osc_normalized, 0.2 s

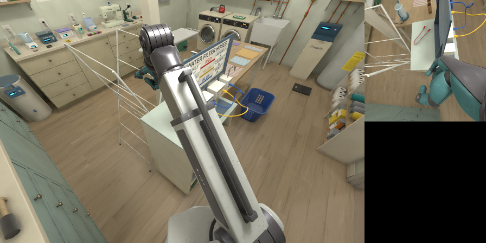R 537 329 1358, 19 77 -60, 46 -61 -64, 12, tips 17 26 104, 18 70 105, 6 37 87, -9 31 78, -18 32 70. Base. Head 0 49. Camera 32 174 1681, 66 0 -75, 0 -100 0

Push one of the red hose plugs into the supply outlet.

[-0.004, -0.001, 0.002, 0.000, 0.000, 0.000, 0.73, 0.000, 0.000, 0.000, 0.000, 0.000, 0.000, 0.000, 0.000, 0.000, 0.000, 0.000, 0.000, 0.000, 0.000, 0.000, 0.101, 0.284, -0.106, 0.000, 0.000]
